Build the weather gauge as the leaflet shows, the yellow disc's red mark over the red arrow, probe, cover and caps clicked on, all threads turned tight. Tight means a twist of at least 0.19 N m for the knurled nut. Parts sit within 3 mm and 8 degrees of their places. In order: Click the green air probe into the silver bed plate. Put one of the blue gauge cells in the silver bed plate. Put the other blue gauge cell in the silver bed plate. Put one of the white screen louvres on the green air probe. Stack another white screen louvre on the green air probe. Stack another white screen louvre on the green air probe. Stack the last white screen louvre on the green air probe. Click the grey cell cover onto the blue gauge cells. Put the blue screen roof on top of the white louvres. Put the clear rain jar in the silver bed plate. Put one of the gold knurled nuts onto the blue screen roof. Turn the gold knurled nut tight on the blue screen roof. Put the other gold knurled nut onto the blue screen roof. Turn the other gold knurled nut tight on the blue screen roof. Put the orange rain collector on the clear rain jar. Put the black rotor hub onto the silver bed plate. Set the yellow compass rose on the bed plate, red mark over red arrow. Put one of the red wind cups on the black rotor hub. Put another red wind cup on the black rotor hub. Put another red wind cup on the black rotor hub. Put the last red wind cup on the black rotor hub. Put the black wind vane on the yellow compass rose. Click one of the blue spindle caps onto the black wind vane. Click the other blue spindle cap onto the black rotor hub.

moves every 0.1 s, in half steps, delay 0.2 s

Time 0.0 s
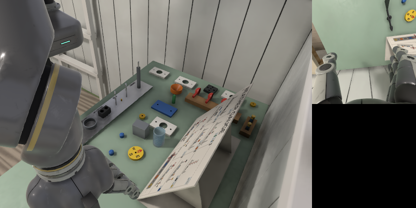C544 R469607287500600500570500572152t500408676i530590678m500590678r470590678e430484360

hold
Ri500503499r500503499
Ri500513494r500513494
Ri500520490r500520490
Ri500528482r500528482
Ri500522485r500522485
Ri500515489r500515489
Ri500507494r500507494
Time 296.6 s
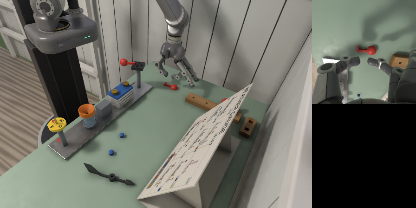C544 R520652462496599489584498446018t500478658i530624657m500519660r470624657e457516499

R500490498497574505500
R500488498499574506500
R500490498501576506500
R500494498501576506500
R501500496501572504500
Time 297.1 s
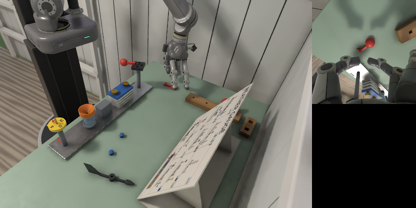C544 R520649462484599494525498403018t500478658i530624657m500519660r470624657e461523506

R500514498503564503500
R499526496503552503500
R498536498502530502500
R500538500500512500500
R500524500
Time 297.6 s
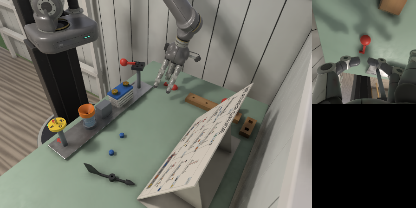C544 R520651462481598508461500408018t500478658i530624657m500519660r470624657e466530505

hold
hold
hold
R500510502502500500500
R498520502e510516502
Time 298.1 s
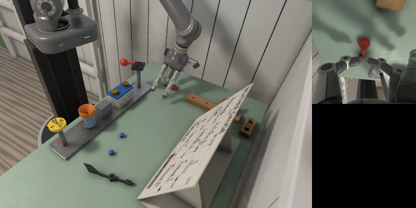C544 R520657461481598509456500410018t500478658i530624657m500519660r470624657e468533504

R498528500
R500532500500498500500
R500530500
R500522500500500500500t500504500m500496500
R498514500t500505500m500495500
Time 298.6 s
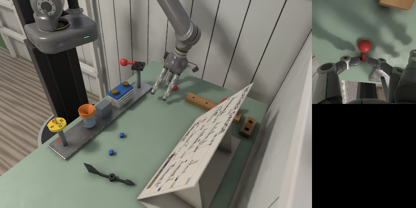C544 R520663462480598510457500410018t500478658i530624657m500519660r470624657e471537504

R498508500
Rt500500499m500498499
R500502500t500503498i500496504m500495497r500498502
Rt500506497i500493506m500490495r500495504
Rt500505497m500492496r500493506
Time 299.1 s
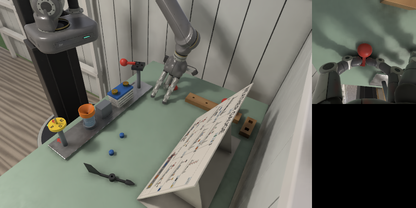C544 R520666462480598510457500410009t500482658i530625657m500515660r470624657e472539504

Rt500506497i500493506m500491496r500492506
Ri500492506r500492506
Rt500507497m500490495r500492506
Rm500490495r500492505
Rt500507497i500492506r500492505
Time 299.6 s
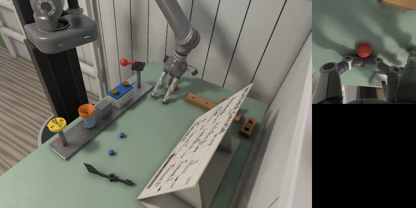C544 R520666462480598509456499410003t500484656i530623659m500511658r470615664e472539505

Rt500507497m500489495r500492505
R500500502r500492504
R500496502t500508497m500488494r500492504
R500490502t500508496i500492506r500493504
R500484502i500492506
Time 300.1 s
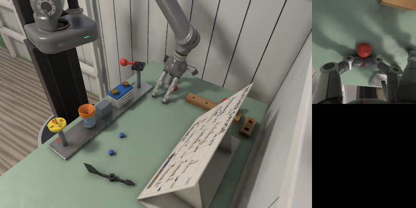C544 R520666461480598508456499410002t500485657i530620660m500511659r470604671e472539505

R498470502500500500500i500492505m500487493r500495503
R494448499494500501500t500505497i500492505m500491495
R486426499477500503500t500505498i500492505m500492496e466456544
R474412497453500508500i500492505m500491495e452450574
R465416499434502512500t500506497i500492505m500490495e446460589
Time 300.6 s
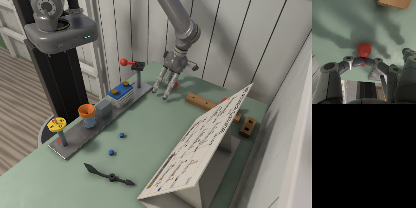C544 R519658462480598507456498410002t500485657i530609668m500511659r470595676e469534506

R462428498425502517500t500507496i500491504m500489494e456484591
R460442496424500521500t500508496i500492504m500488493e471514590
R460450494422500520500t500508495e484552605
R461454492422502522500t500509495m500487492
R460454494421502524500
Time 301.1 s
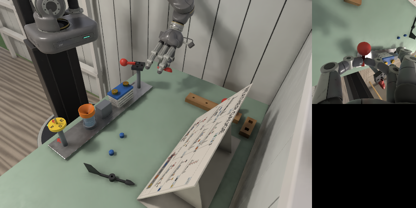C544 R509637459470583454459445428002t500485658i530597675m500510659r470594676e456526528

R461458492423502526500
R459462489422502528500
R462472488429502528500
R466488489437502525500
R473510490451502520500
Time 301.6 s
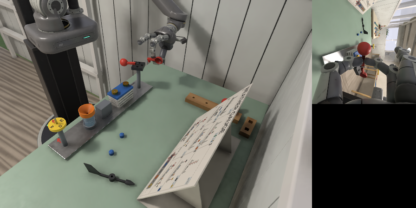C544 R498624456457525413475404485001t500486658i530594676m500511659r470594676e454554555

R485532495471502512500
R493534496489502506500
R497516497495500503500
Rt500507496m500488494
Rt500505498i500499500m500492496r500499500
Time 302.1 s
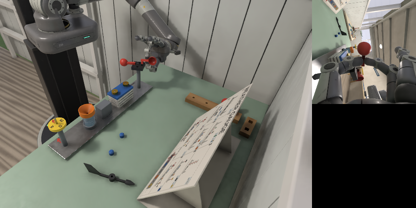C544 R492626454454486412489403521001t500486658i530594676m500511659r470594676e454581560

R500500500t500504498m500494497
hold
Ri500501500r500501500
R502502502502492500500
R501504506504484501500
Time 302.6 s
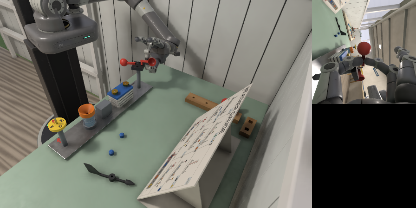C544 R492626454455485412489403522001t500485658i530593677m500510660r470593677e454582560

R500502508504482501500m500493496
R500502508504482501500m500494496
R499502504502488500500
hold
hold
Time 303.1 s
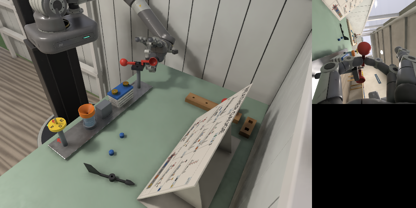C544 R492627455466488407488402518001t500485658i530595676m500510660r470594677e449579565

hold
R500500500
R500500500502500500500
R500500500504498501500
R500500502
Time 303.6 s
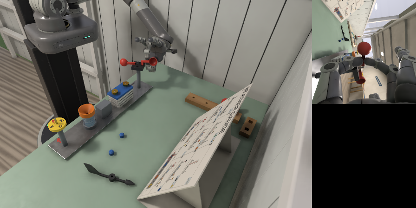C544 R492627455468488406487402517001t500485658i530595676m500510660r470594677e448579566

R500502502
R500504502
R498504502
R496504501
hold
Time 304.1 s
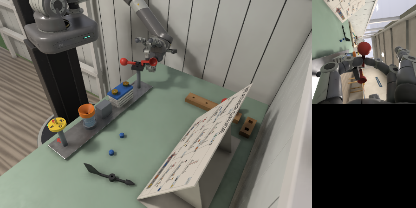C544 R492628456469489406488402515001t500485658i530595676m500510659r470594677e447578566

R500502500507500504500
R501504496516500510500
R501504496516500510500
R500502498
Rt500505496m500492496
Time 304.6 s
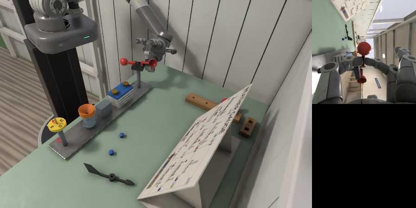C544 R492629455469495405492401508001t500485658i530595676m500510659r470594677e448575566

Rt500506496m500491495
Rt500507496m500490495
R500498498506500499500t500508495m500488494
R500496498517502497500t500509494m500487493
R500494498521504496500
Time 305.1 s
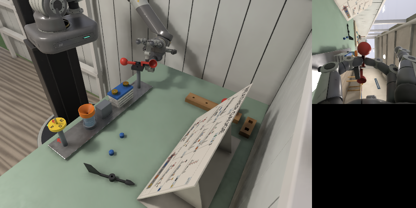C544 R492629455469497405493400506001t500485658i530595676m500510659r470594677e448573565

R501496496521502496500t500507496m500491496
R501498496517500497500t500505497i500499500m500494498r500499500
R500500498511500498500
R500502500508500502500
R500504500506500501500i500501500r500501500
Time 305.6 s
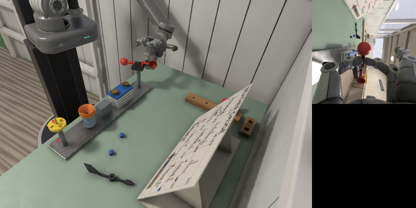C544 R492629455468514406491401488001t500485659i530594677m500510660r470594677e449560562

R500504498504500501500m500494496
Rm500494497
R500500500
hold
hold
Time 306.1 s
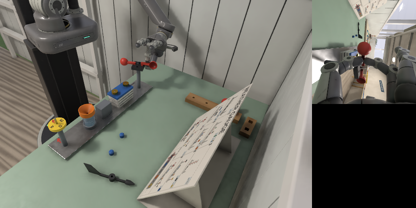C544 R492630455468517407492402485001t500485659i530595677m500510660r470595677e449557561

R500502500
R500504500
R500504500
R500504500
R500504500
R500504500
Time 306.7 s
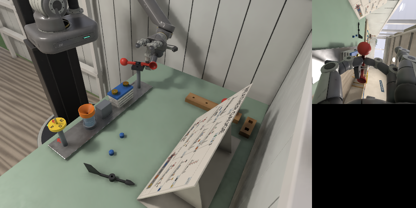C544 R492630455468517407492401485001t500485659i530595677m500510660r470595677e449557561

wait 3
Rt500502498m500497498
Rt500501500m500499500
Rt500498500m500502500
Rt500497500m500503500
Rt500495500m500505500
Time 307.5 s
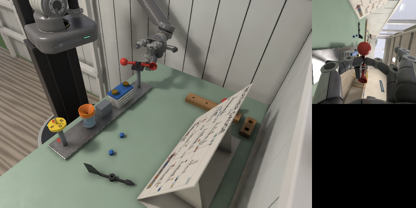C544 R492631455468517407492402485001t500485659i530595677m500510660r470595677e449558561

Rt500493500i500509496m500508500r500509496
Rt500495499i500517491r500517491
Ri500518489r500518489
Ri500514491r500514490
Ri500512491r500512491
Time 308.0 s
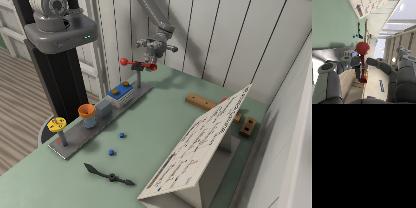C544 R493631455468517407492402485015t500479659i530603673m500517660r470602673e449558561

Ri500511491r500512491
hold
R500500502
R501498506r500501499
R505498513i500505496
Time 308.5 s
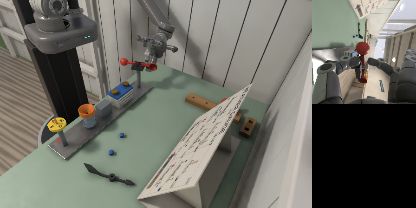C544 R492631455468517407492402485018t500478658i530619662m500519660r470623658e449558561

R508496522
R510494529i500505496r500502498
R511494533
R510480529m500501500
R507456514502500498500r500503497
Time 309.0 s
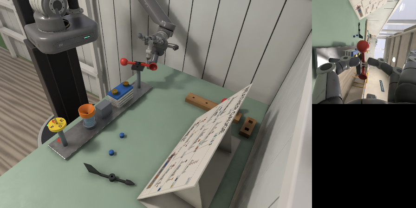C544 R494630459468517407492402485018t500478658i530624658m500519660r470622659e448558562

R513448507515498495500i500502498
R524456513535494489500e475402474
R535468520550492484500e470382457
R541482521557490483500e476374431
R544492522561488482500e480378412
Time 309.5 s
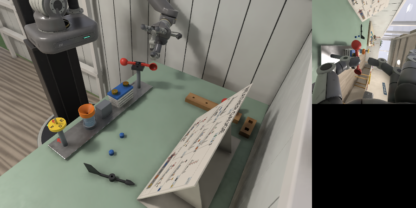C544 R499621465471531409488405471019t500478658i530623659m500520660r470622659e443544560

R546500522565488483500
R548504525569488484500
R548506523570488486500
R549506521570488486500e501446390
R545506518566488488500e508468406
